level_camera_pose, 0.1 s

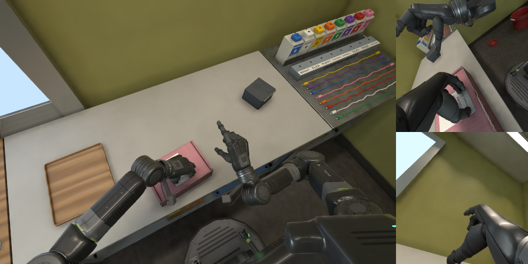R 96 632 339, -51 35 78, -3 -92 39, 72, tips 15 -12 123, 15 106 123, 7 44 74, -10 41 66, -21 39 60. L -27 766 235, -1 100 -1, -84 -2 -54, 40, tips 15 -19 124, 24 -74 125, 6 -75 126, -10 -40 66, -22 -39 60. Base. Camera 859, 3 87 49, 100 -4 0
R524658335449535578497408539072t500500500i500500500m500500500r500500500l500500500 L493691309499600499416498446040t500500500i500500500m500500500r500500500l500500500 B500500500

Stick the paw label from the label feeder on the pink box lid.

Rm500500499r500500499 L493693309499600499416498446040m501500500r500499499l500500499
